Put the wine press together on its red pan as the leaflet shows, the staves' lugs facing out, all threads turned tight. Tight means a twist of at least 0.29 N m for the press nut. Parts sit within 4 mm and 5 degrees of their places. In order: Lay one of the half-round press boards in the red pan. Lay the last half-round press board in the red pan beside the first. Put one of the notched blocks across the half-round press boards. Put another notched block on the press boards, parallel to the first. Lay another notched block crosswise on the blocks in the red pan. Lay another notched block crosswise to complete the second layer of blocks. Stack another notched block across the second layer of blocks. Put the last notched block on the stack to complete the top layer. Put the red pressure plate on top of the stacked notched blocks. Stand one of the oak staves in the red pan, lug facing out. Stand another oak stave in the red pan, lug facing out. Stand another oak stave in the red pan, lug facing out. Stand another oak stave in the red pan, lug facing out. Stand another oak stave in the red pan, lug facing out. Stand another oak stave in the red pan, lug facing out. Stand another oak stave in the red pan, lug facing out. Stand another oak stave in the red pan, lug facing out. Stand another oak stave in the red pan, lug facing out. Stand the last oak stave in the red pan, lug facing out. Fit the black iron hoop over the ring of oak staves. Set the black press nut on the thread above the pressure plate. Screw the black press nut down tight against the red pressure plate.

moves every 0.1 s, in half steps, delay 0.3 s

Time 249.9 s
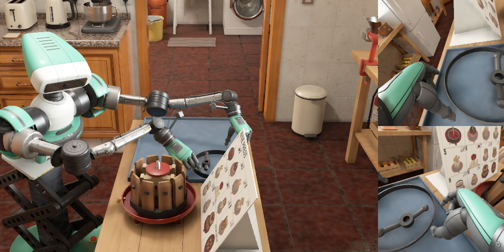C527 R504739642540587528558499418038t515511625i515583626m506544575r490540566l479539560e403703595 L548740674487599491442500581070t515512623i515397625m507456575r490460566l478461560e464710722

R506540510 L491538501
R508534509 L491534496
R511518510 L488518491
R513504511 L485504490
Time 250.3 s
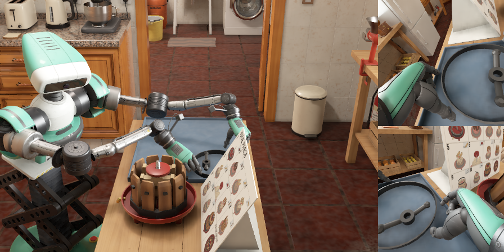C527 R505743643540588527558499419040t515510625i515584626m506544575r490540566l478539560e404704596 L546744674487599491442500581070t515512623i515397625m507456575r490460566l478461560e463713724

R512498509 L483500491i501497499
R511498510i501500500 L485500490
Lt502500500i505498500
R507500508t505501500i503500500 Lt504500500
